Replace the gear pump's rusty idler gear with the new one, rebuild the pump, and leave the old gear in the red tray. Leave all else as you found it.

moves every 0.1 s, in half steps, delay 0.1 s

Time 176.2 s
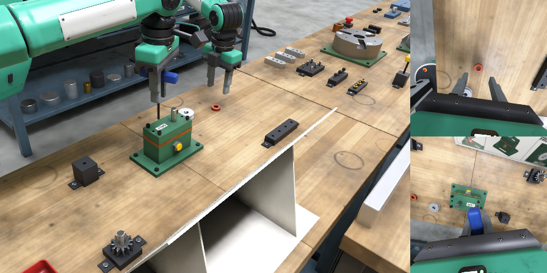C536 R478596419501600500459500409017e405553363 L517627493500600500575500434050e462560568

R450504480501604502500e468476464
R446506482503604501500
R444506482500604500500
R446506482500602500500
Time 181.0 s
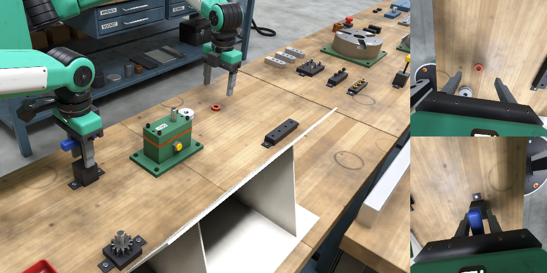C536 R439630404500600500425500566045e382551335 L517627493500600500575500434080e462560568

hold
hold
R497490499 L493496492
R497476499 L487492479
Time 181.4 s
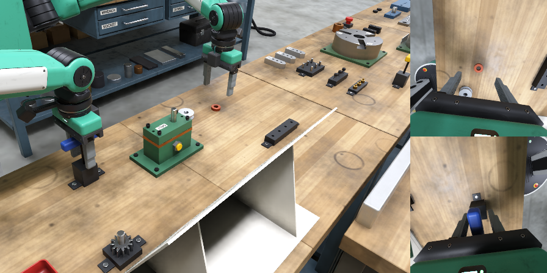C536 R439629404501600500425500566045e382551335 L517627492500600500575500434080e462560568

R497456499 L475484460
R497438499 L464478440
R498426501e485466507 L455474424e518476452
R497422499e486462509 L452472415e518472444
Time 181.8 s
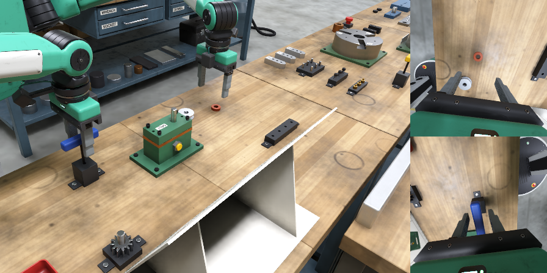C536 R439619404501600500425501566045e380548335 L511624483500600500575500434080e464558564

R497434499 L449470413e519472440
R497452499 L450470415e518474438
R498472501 L452472415e517476436
R498486501 L451472413e516476430
